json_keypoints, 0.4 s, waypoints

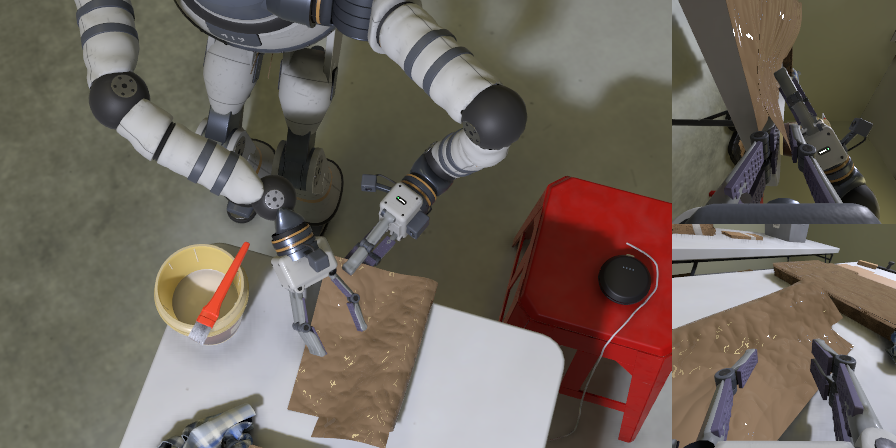R 501 308 762, 61 62 -49, 76 -64 14, 68. L 387 299 760, 92 -38 -5, 5 -2 100, 13. Camera 982 490 2372, -37 -14 -92, -30 95 -2
{"right": {"points": [427.1, 233.8, 820.9, 467.4, 336.3, 756.0, 533.9, 280.0, 768.2]}, "left": {"points": [276.3, 345.2, 766.0, 387.9, 299.1, 776.5, 386.4, 299.7, 743.7]}}

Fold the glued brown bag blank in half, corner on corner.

{"right": {"points": [426.5, 234.3, 817.5, 467.1, 336.4, 752.1, 533.5, 279.9, 764.5]}, "left": {"points": [226.4, 371.6, 776.1, 338.3, 325.1, 797.2, 335.8, 326.1, 743.0]}}
